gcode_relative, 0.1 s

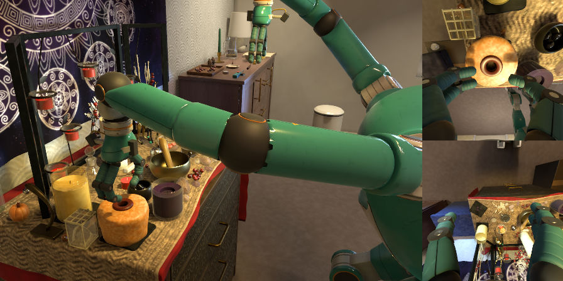R 487 -227 354, 0 0 -100, 0 100 0, 126, tips 0 -75 146, 12 74 147, -12 74 147. L 671 311 115, 0 1 -100, -11 -99 -1, 51, tips 0 34 132, 12 -33 132, -12 -33 132. Camera 284 867 517, 29 -88 -39, -95 -32 1

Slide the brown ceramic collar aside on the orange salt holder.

T2 G91 G1 X1.7 Y0.5 Z-6.5 A0.0 B0.0 C0.0 S51.2
